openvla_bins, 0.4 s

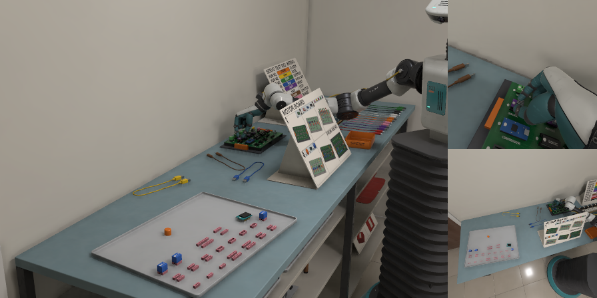R 72 -61 2302, -20 98 3, -88 -19 45, 1, tips 15 36 124, 16 59 125, 7 45 63, -10 43 56, -22 42 50. Base. Camera 722, 0 -95 -31

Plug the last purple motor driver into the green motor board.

128 131 129 128 128 128 1 128 128 128 128 128 128 128 128 128 128 128 128 128 128 128 128 128 128
